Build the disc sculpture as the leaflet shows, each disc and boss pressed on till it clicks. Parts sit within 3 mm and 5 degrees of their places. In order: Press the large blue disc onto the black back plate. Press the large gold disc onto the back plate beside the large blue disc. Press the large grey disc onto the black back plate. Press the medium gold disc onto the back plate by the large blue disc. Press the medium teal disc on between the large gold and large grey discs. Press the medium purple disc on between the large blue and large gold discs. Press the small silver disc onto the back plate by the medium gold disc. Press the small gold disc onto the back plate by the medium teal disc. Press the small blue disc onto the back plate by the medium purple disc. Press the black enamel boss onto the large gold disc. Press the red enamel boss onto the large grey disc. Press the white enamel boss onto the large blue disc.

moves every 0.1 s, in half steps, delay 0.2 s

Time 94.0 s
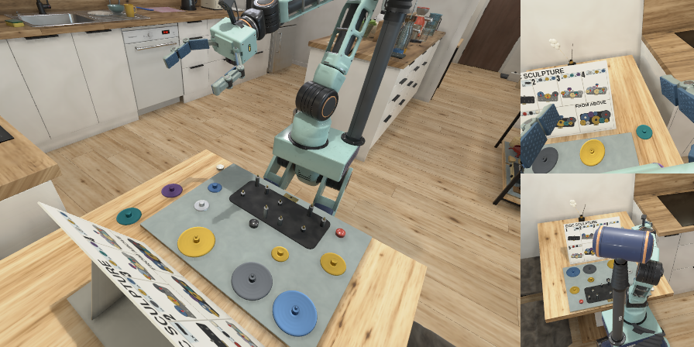C538 R465553397442538428420487558138e579503489

hold
Re495502509
Re488504523
Re483504529
R500500500e482506531
R500502500e484506528
Re490504515
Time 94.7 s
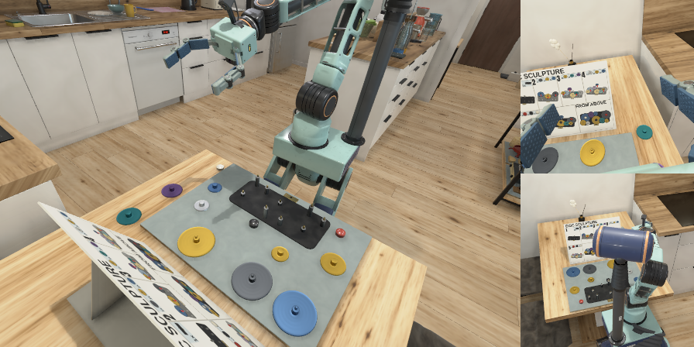C538 R465552397442538428420487558138e576504495

hold
hold
hold
B493500500
B479500500
B466500499
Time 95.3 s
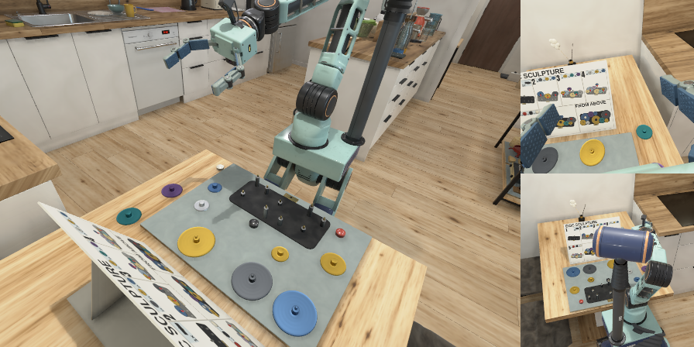C538 R465553397442538428420486558138e575505498

B464500499
B473500499
B488500500
hold
hold
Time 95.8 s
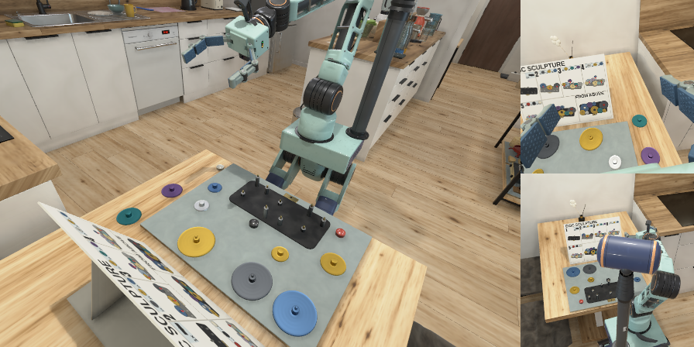C538 R474552410442538428420486558138e583505510

hold
hold
hold
hold
R500498500
R499494497499500502500
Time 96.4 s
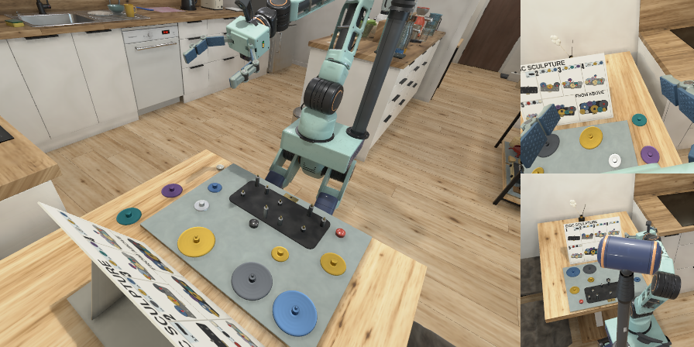C538 R473553409442538428420486558138e583505510

R498490495
R496486494496500503500
R496482491496498504500
R494476490496498504500
R493470487496500504500
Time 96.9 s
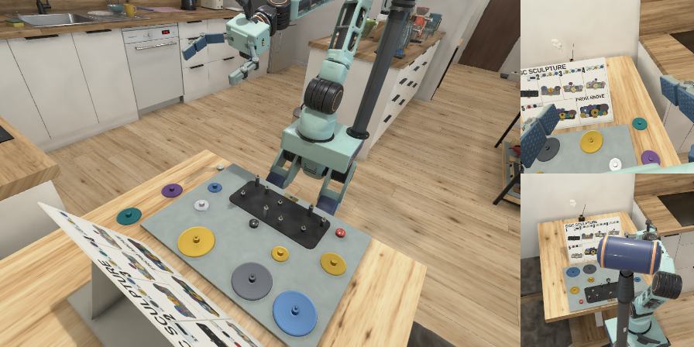C538 R472549408441535427420486558138e581505512

R494468486495500506500
R492464485493498505500
R489462486491498504500
R488458483490498506500e464506527
R489456481492500507500e461508528
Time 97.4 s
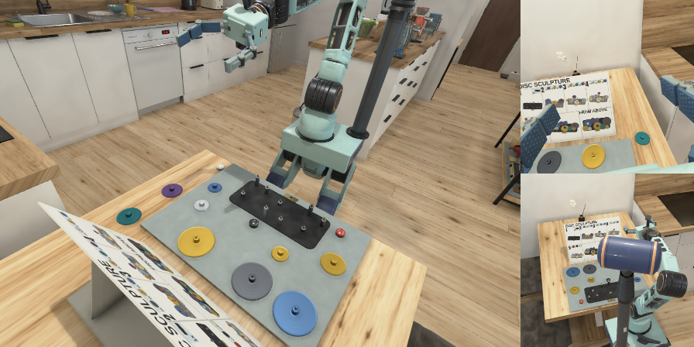C538 R470540404441528425420486558138e577505514

R489456481491500504500e461506523
R488454480491498504500e459506520
R486456479491500504500e454506519
R487458478489500504500e451508518
R486460475490500502500e444508517
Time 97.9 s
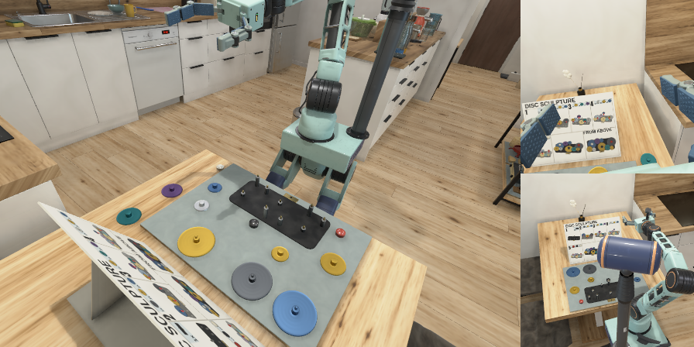C538 R467528398440519422420487558138e566506519

R483462476491500500500e442508513
R484470474494500499500e439508510
R484474470495500497500e436510506
R483476467496500496500e435510501
R485484463496498496500e434510493
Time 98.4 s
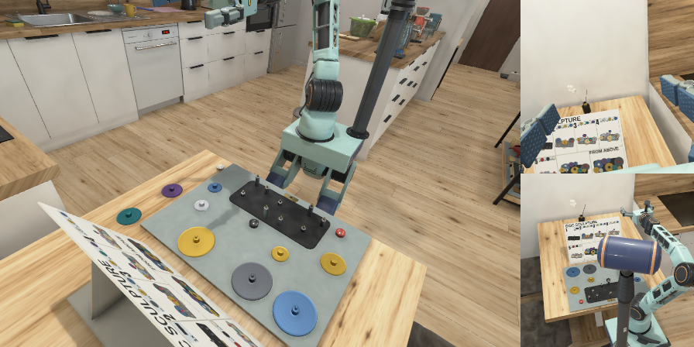C538 R463519391440514421420492559138e551508521

R486490461496498494500e435510487
R486498457500498491500e436510481
R489506452503498490500e435508474
R493514447503498490500e438508468
R499520444505496489500e440508463
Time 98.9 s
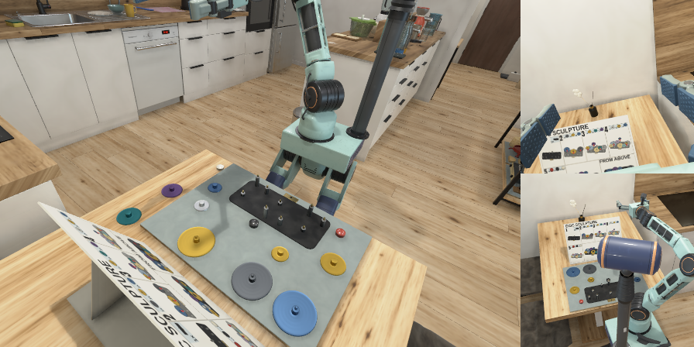C538 R459517379443518420418498558138e533510516

R503526441508494488500e445508459
R509532437510494489500e446508452
R515538434513494488500e448508447
R523542433514492489500e455508443
R531548430515490488500e459510439
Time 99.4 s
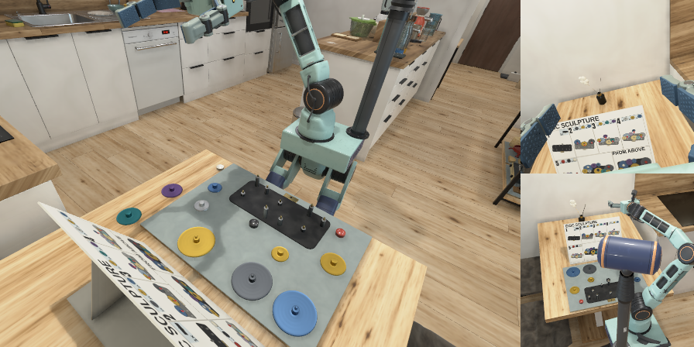C538 R460525362450531419416502554138e517513504

R537550431517490488500e462510438
R545552433518488491500e467508436
R550554436518486491500e474508435
R557556437519486489500
R561554441520486492500
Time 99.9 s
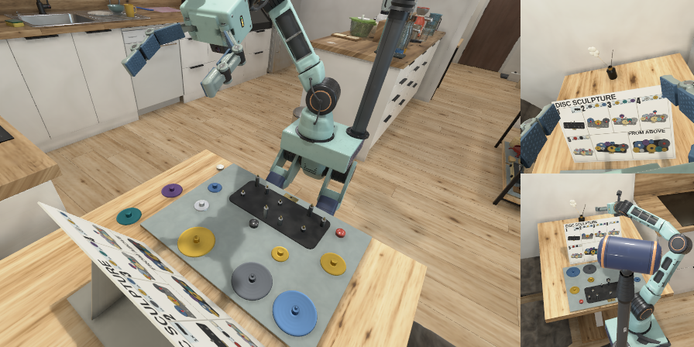C538 R472539343462548421411503545138e507515486

R566552446519486494500e489508434
R570552450519484494500e495506435
R573550454519484494500e499506435
R571548457519484494500e501508436
R573544463518484496500e504508439
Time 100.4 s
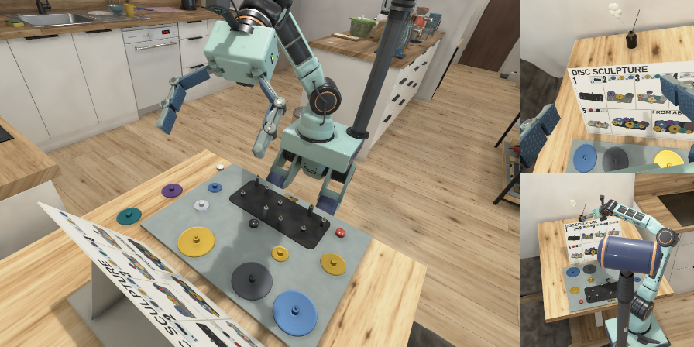C538 R490554329477565427405502532138e504517467

R573542467517484497500e508508444
R570538473517484497500e511508447
R568536476515486496500e512506450
R564532481514486498500e512506454
R560530483513486500500e514506460
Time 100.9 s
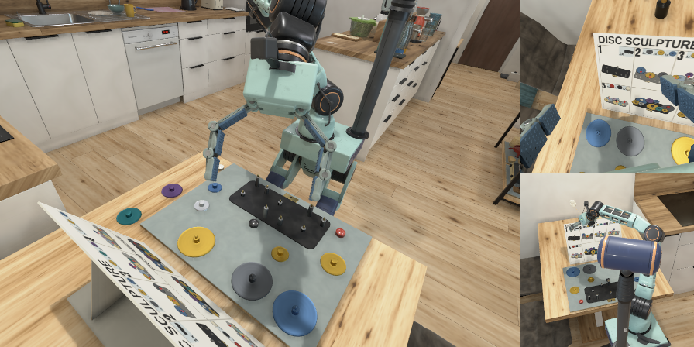C538 R510566320489577437402501518138e507519451

R556526488512488499500e514506464
R552522490510488498500e514504469
R545518491509490500500e514504473
R539516493507492499500e512504477
R532514494507494499500e510504480
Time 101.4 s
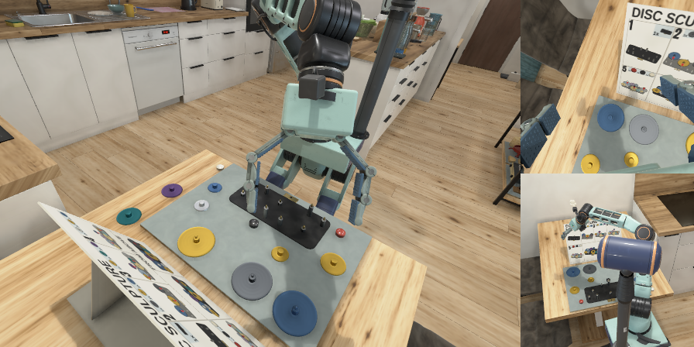C538 R524572317496583445400500507138e511521442

R524510497504494500500e507502486
R519508498503496499500e505500491
R512504499503498499500
hold
R500500500
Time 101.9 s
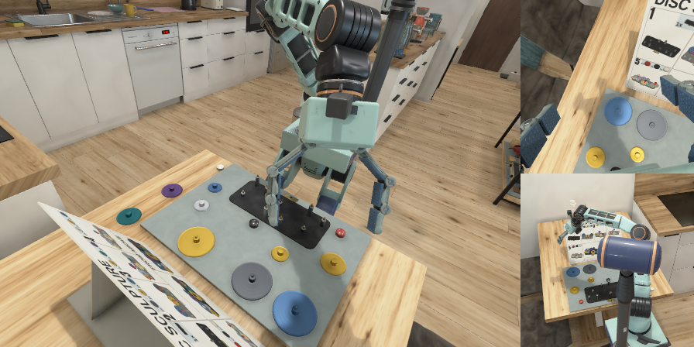C538 R531575316499586449400500502138e513521438

hold
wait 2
E508510
E527535
E549564
E564583
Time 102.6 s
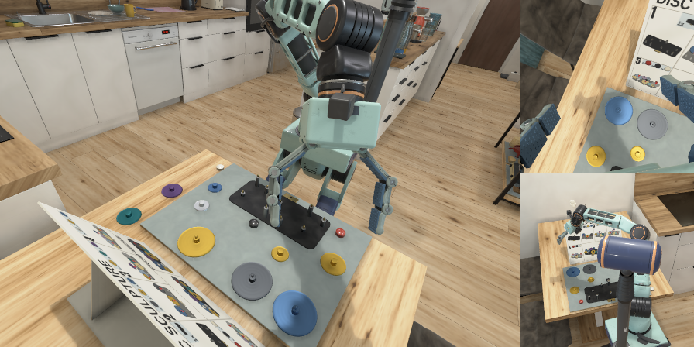C538 R531575316499586449400500502138e513521438

E563581
E545557
hold
hold
hold
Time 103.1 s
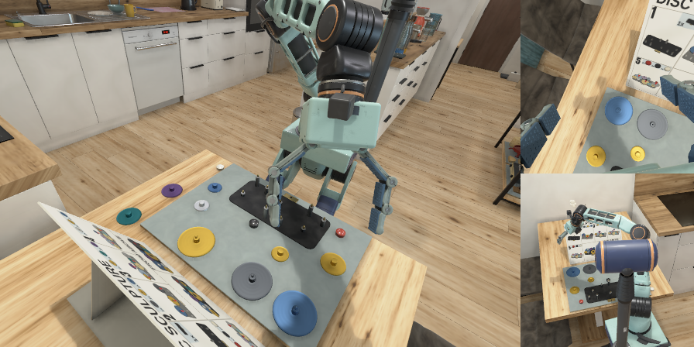C538 R531575316499586449400500502138e513521438

hold
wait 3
R500504500
R500514500e500514500
R500526500e501526501
R500534500e501536501
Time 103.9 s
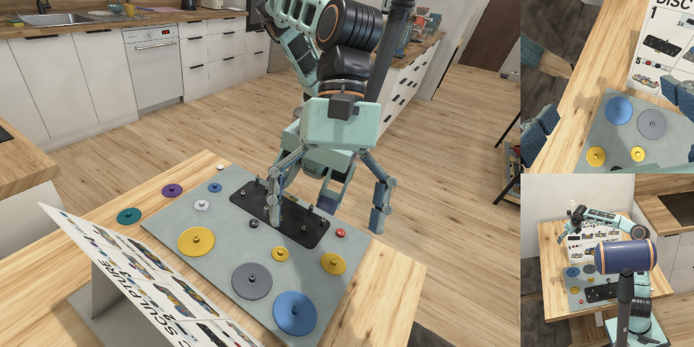C538 R531576316499586449400500502138e513522438

R500542500e499540501
R500552500e497544500
R500548500e497542500
R500542500e499540501
R500536500e500540500
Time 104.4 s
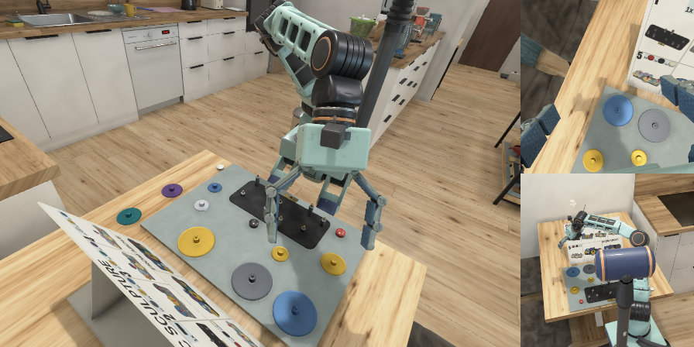C538 R531588316499586449400500502138e512533438

R500538500e500540500
R501540499e500540500
R500540500e500538500
R500540500e499538501
R500534500e501538501
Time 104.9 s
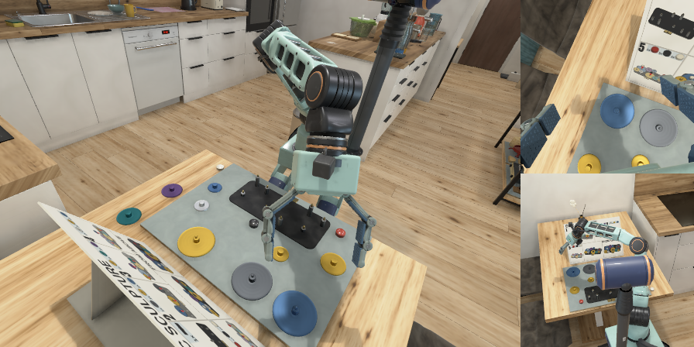C538 R531598316499586449400500502138e512544438

R500540500e500540500
R500540500e500540500
R500538500e500540500
R501538501e500540500
R500540500e501540501
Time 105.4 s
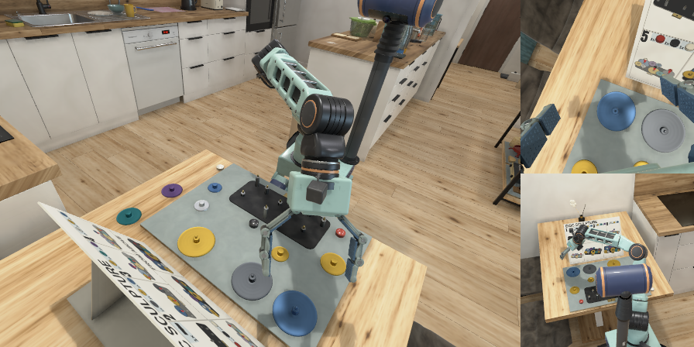C538 R531609316499586449400500502138e512555438

R499540499e500540500
R500540500e500540500
R500538500e499540501
R500534500e501538501
R500526500e503536500
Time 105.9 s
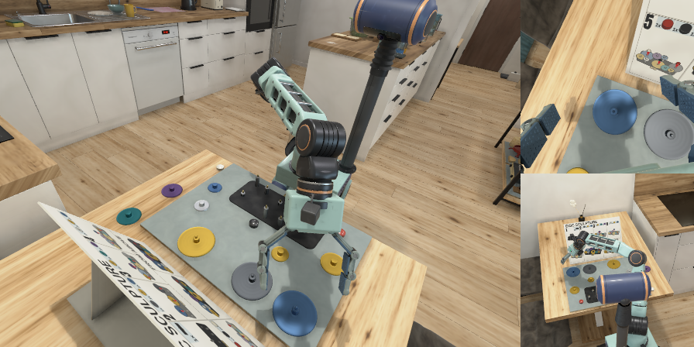C538 R531621316499586449400500502138e512566438

R500514500e503524500
R500506500
hold
hold
hold
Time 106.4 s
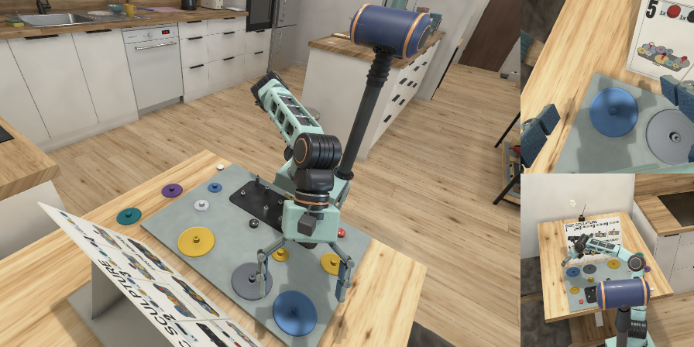C538 R531625316499586449400500502138e513571438

hold
R501512504500498500460
R503524511500496500460
R503530514500496500460
R504534516500496500460
R503538514500496500460
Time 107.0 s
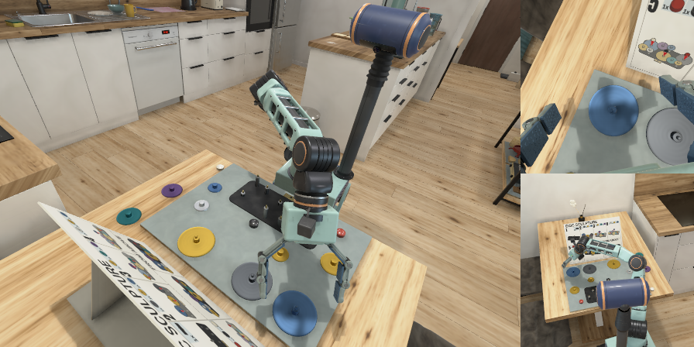C538 R531628318500586449400500500126e511572440

R503540511500496500460
R501540510500496500460
R501538507500498500460e496502504
R501532504500500500471e499500501
R501524501e499502499
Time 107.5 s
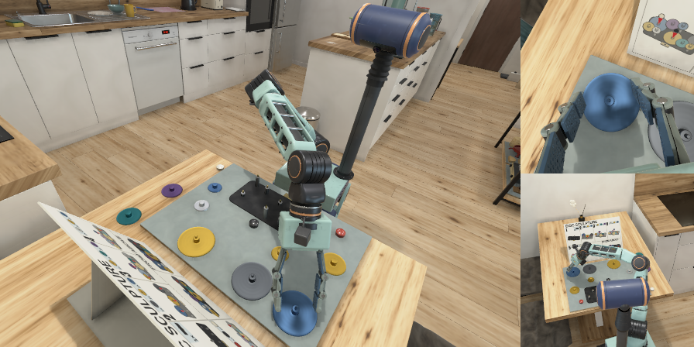C538 R532640321501586448400500497048e508573442

Re499502499
R500504500
R500500500500500500466
hold
hold
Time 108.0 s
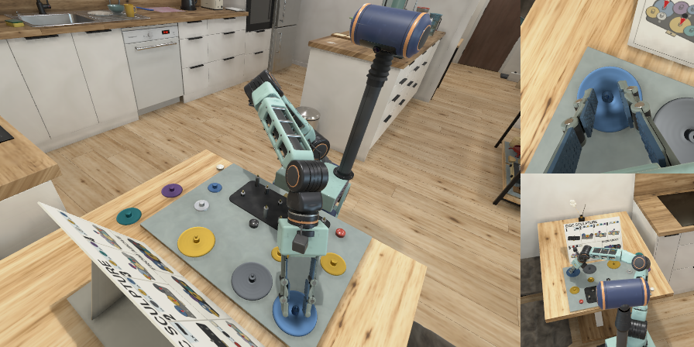C538 R532643321501586448400500497032e508573442

hold
hold
hold
hold
hold
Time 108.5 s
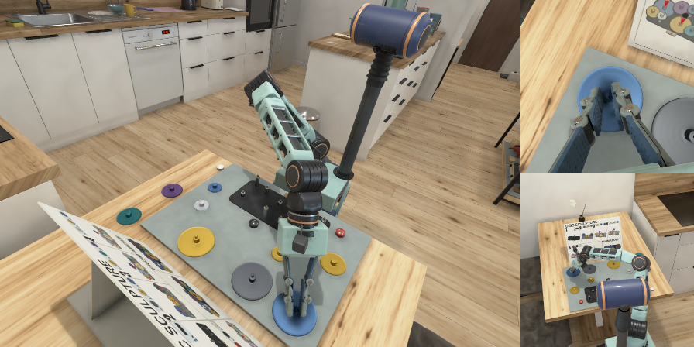C538 R532643321501586448400500497015e508573442

R500484500
R500468500
R500446500
R500434500
R500442500
R500460500e510490501
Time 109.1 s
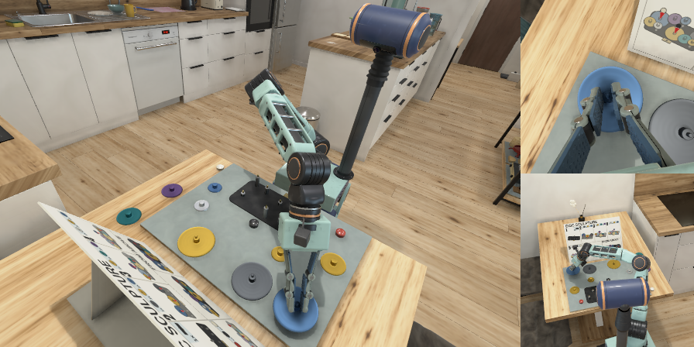C538 R532634321501586448400500497015e509571443

R501480499e507492501
Re504498501
R500500500
hold
R500498503
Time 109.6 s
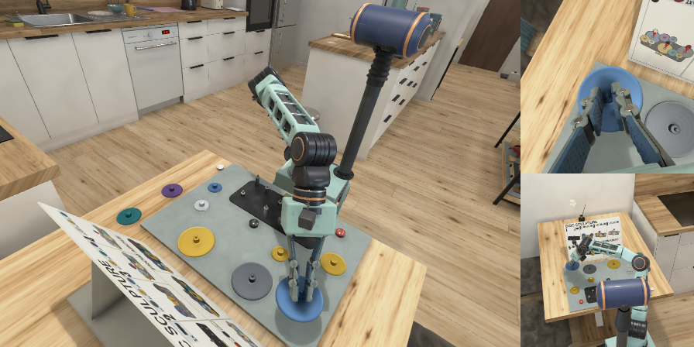C538 R532627321501586448400500497015e511570443

R503500514
R507500533
R512500561
R515500581
R516498593501500499500
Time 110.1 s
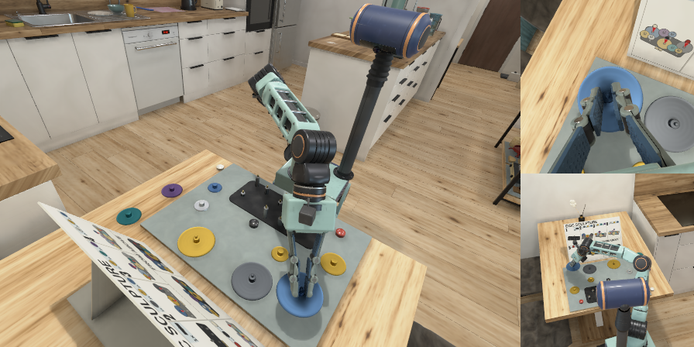C538 R533627326501585448400499497015e511567450

R519500596
R521500598
R522500599
R521500601
R519500599
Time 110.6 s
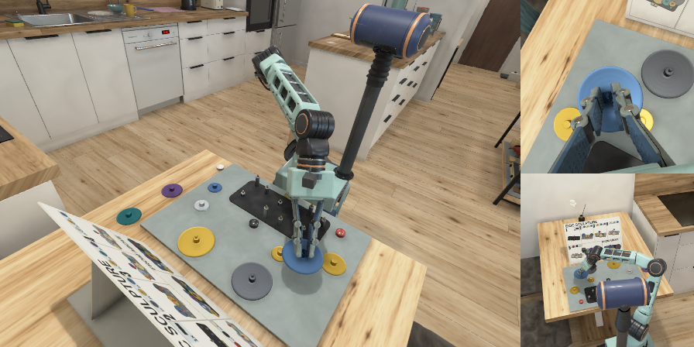C538 R538627352501585448400499497015e513561476

R519498596
R518498589
R514500565
R508500542
R504500521
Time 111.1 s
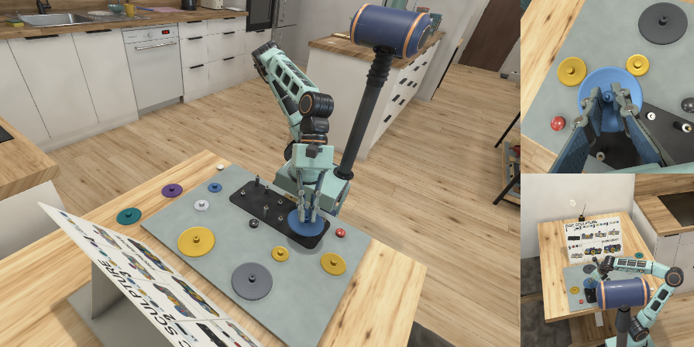C538 R543627378501585448400499497015e511565498

R501498507
hold
hold
R501512490
R502526482
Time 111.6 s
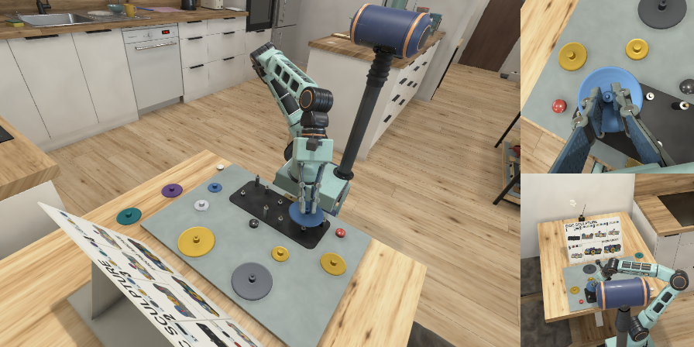C538 R543627382501586449400500497015e510566500

R500540486
R499546496e499498493
R500538500
R500526500
R499520501
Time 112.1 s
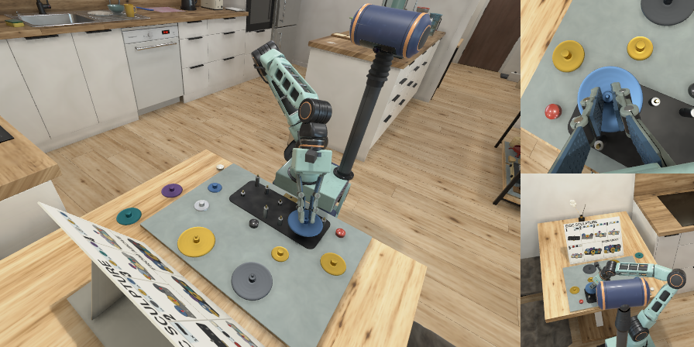C538 R543637379501586449400500497015e511565496

R500518500
R500512500
R499512499
hold
hold
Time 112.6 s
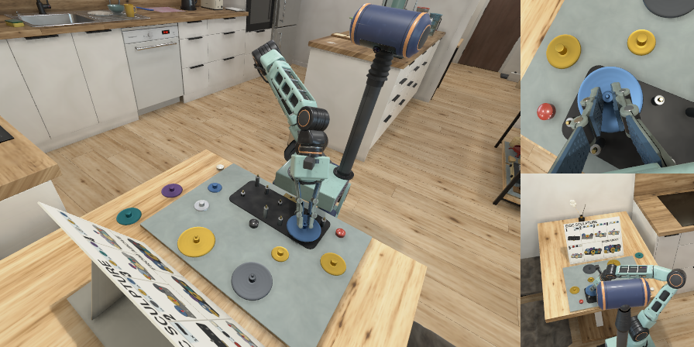C538 R544640379501585448400500497015e511564496

R499506499
R499500499
R499498499
hold
hold
R499498499500500500514
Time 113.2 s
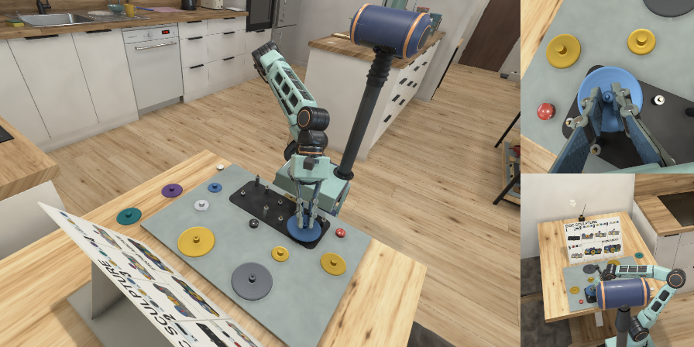C538 R544640379501586449400500497015e511564496

R499498499500500500512
hold
hold
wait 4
R500482500
R497462500
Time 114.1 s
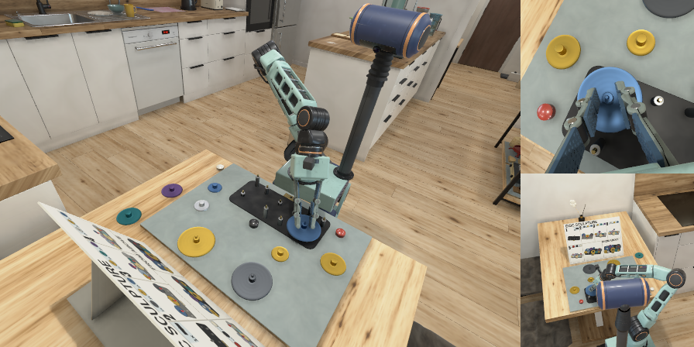C538 R543639379501586449400500497027e511564496

R479444496500506500500
R456434493500512500507
R428450487501518499500e499500501
R407474482501522499500e500498494
R397492478501526501500e507492490
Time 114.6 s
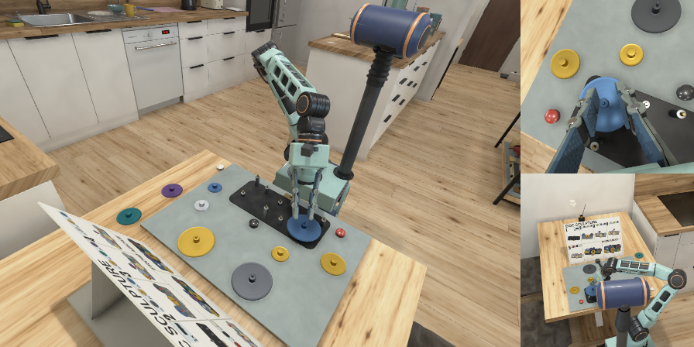C538 R537626378498586448400500503030e511565498

R394498481501528501500
R394502481501530501500
R393500479501530501500
R394500478501530501500
R391502481501530501500
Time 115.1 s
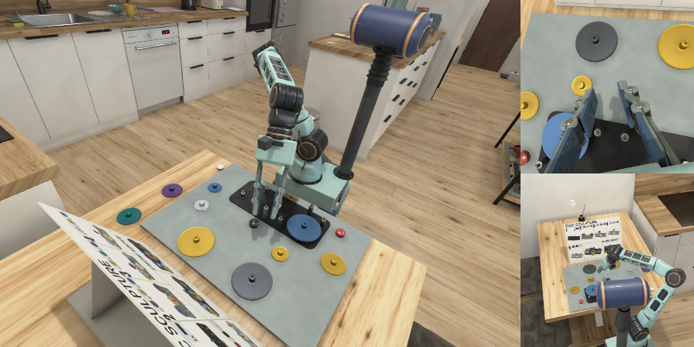C538 R508624372487587452404501528034e513562493

R395502482501528501500
R397506481500526503500
R404520480499520501500
R412532482499516501500
R444540488
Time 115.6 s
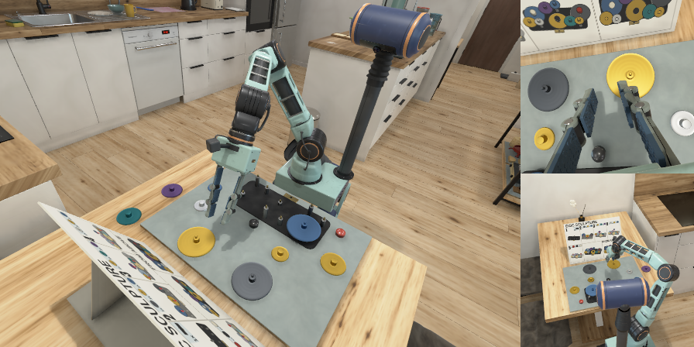C538 R480625366475588459414500552034e510563481

R476536496500504503500
R493522499
hold
hold
hold
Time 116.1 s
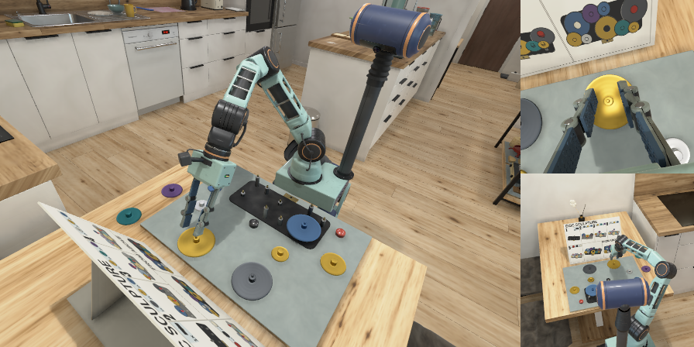C538 R469633364473588460418500557034e506565478

R506510500
R508522500
R506534500
R503540500
R503536500
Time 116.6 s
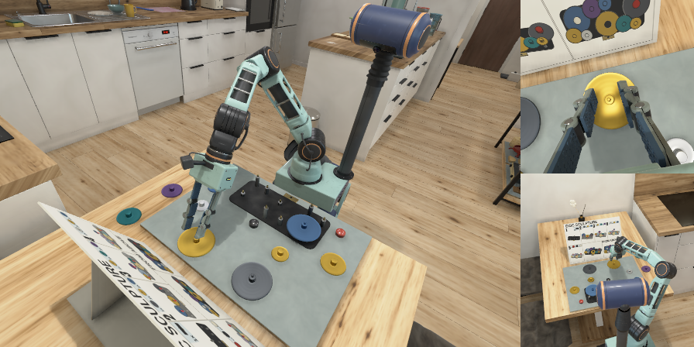C538 R470636364472587460418500557034e506565478

R503524500
R500512500
hold
hold
R499500501500500500466
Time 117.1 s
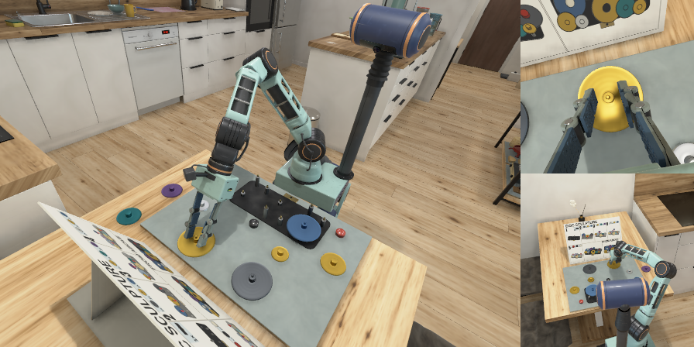C538 R471643364472587460418500557034e505566477

hold
R500500500
hold
hold
hold
hold
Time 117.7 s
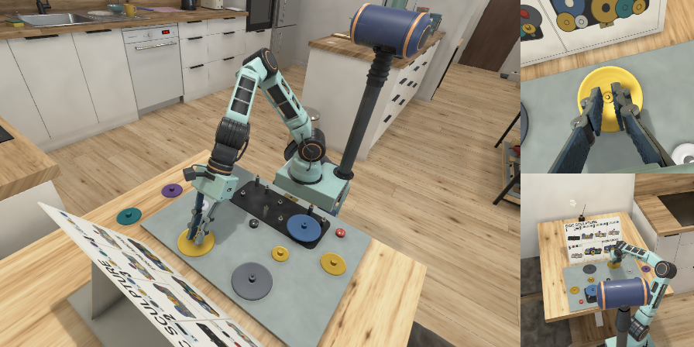C538 R470643364472587460418500557015e505566478

hold
R500486500
R500468500
R500446500
R500434500
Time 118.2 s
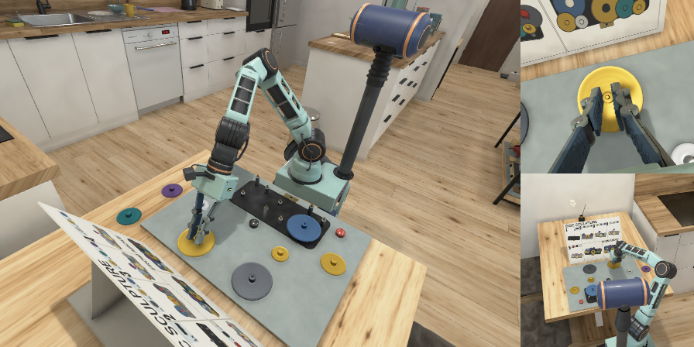C538 R470641364472587460418500557015e506566478

R500440500
R500460500
R500480500
hold
hold
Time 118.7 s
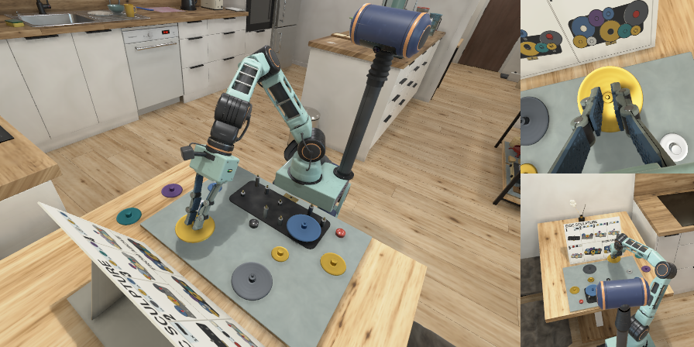C538 R471628364472587460418500557015e507564479

hold
R507492504
R520484511
R542484529500498500500e532478533
R563492544500494500500e542476551
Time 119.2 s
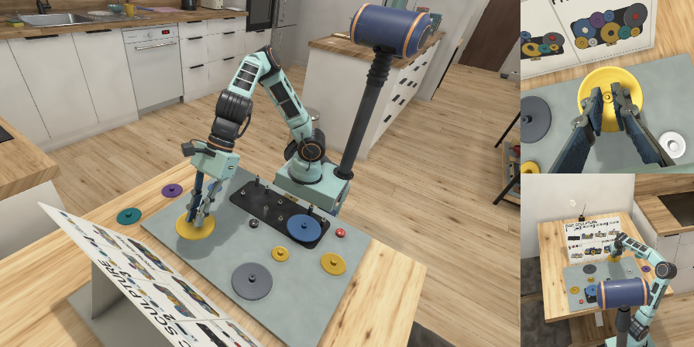C538 R472626365472587460418500557015e509563480

R577496553500492500500
R583498556500490497500
R583498556501486496500
R583500556503486497500
R586500556501486499500
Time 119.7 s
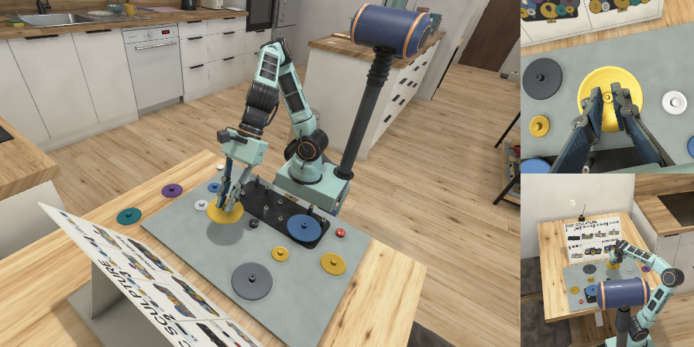C538 R492624380475587457413500550015e519559497

R583500556501486499500e493528564
R583500556503486497500
R583502556501486496500
R582504554500488497500
R572508550501490499500
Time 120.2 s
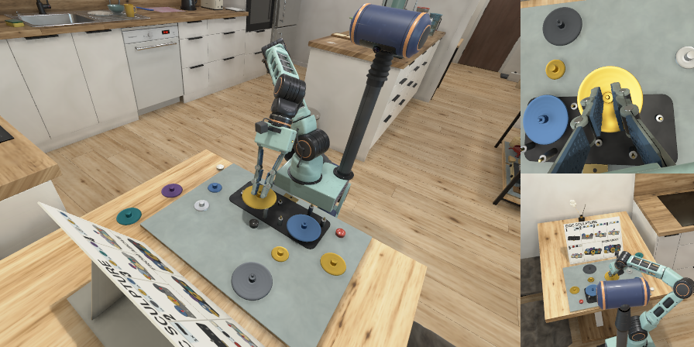C538 R515625395481587455408500538015e520566515

R555512536
R534512523e494514514
R518508510e491508506
hold
hold
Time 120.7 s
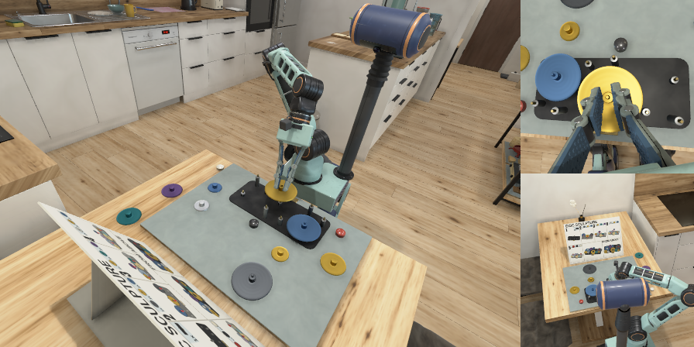C538 R528628404483587454406499534015e520570522

hold
R500514500
R501532501
R501542501
R500542500
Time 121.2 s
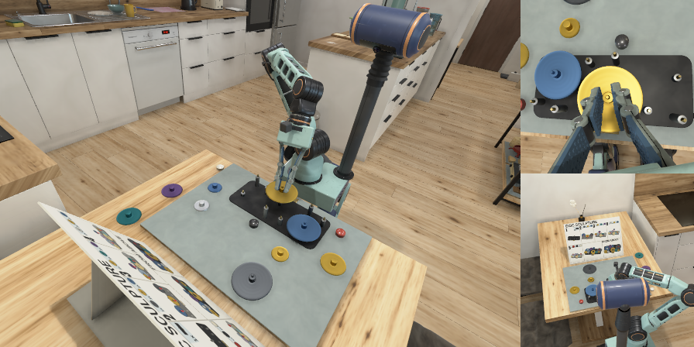C538 R528631404483588455406500534015e520570522

R500534500
R501524501
R499518501
R499518501e494502500
R500514500
